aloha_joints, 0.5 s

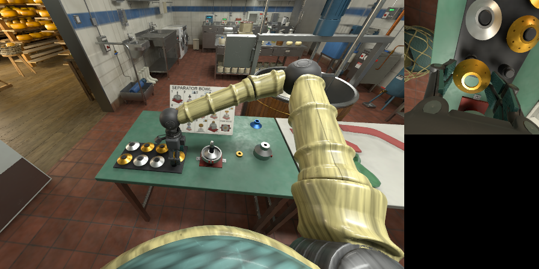R joints 107 33 66 118 96 71 13, 615 -32 79, 0 0 -100, 93 -36 0, 73. Torso joints 598. Head -16 42. Camera 131 -23 652, 71 -20 -68, -28 -96 0
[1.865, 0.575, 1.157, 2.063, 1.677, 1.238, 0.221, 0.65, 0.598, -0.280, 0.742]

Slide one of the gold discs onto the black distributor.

[1.976, 0.799, 1.163, 2.143, 1.754, 1.334, 0.065, 0.60, 0.598, -0.280, 0.742]
